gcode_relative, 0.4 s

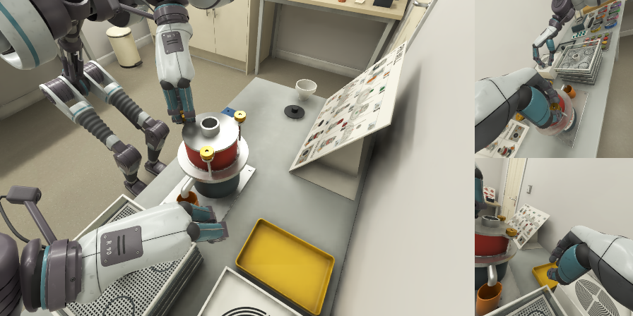R 857 -356 180, 15 46 -88, 69 58 43, 15, tips 21 40 153, 30 76 154, 6 75 154. L 670 -159 219, 0 0 -100, -73 68 0, 15, tips 25 -40 152, 34 -76 154, 8 -74 153. Base. Camera 978 -443 540, -31 55 -77, 86 50 1

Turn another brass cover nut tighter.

T1 G91 G1 X0.0 Y0.0 Z0.0 A0.0 B0.0 C0.0 S14.8
T2 G91 G1 X0.9 Y0.3 Z-0.3 A0.2 B0.0 C-26.2 S0.4
T2 M100 (thumb) 0.6 -10.1 -5.0
T2 M100 (index) -1.5 6.6 -3.2
T2 M100 (middle) -0.2 3.8 -1.7
